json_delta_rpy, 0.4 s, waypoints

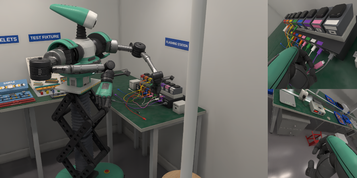R 377 -359 251, 0 0 -100, 26 -97 0, 8, tips 18 30 107, 18 64 108, 6 44 74, -10 40 66, -21 39 60. L 445 287 101, 3 2 -100, 40 -92 -1, 0, tips 17 -39 106, 19 -53 109, 7 -44 68, -10 -41 60, -22 -41 54. Base. Camera 935 -1410 763, -35 88 -32, 93 37 0

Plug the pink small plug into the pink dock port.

{"right": {"position": {"x": -0.1, "y": 0.2, "z": 0.1}, "thumb": {"thumb_x": -0.1, "thumb_y": -0.1, "thumb_z": 0.0}, "index": {"index_x": -0.2, "index_y": -0.3, "index_z": -0.1}, "middle": {"middle_x": 0.0, "middle_y": 0.1, "middle_z": 0.2}, "little": {"little_x": 0.2, "little_y": 0.0, "little_z": 0.2}}, "left": {"position": {"x": -18.6, "y": 41.5, "z": 20.7}, "rotation": {"roll": 0.4, "pitch": -0.7, "yaw": 17.9}, "thumb": {"thumb_x": 2.5, "thumb_y": -15.6, "thumb_z": -9.5}, "index": {"index_x": 3.0, "index_y": 14.4, "index_z": -10.5}, "middle": {"middle_x": 0.0, "middle_y": -0.7, "middle_z": -1.6}, "ring": {"ring_x": 0.0, "ring_y": -0.4, "ring_z": -0.4}, "little": {"little_x": 1.0, "little_y": -0.1, "little_z": -1.1}}}
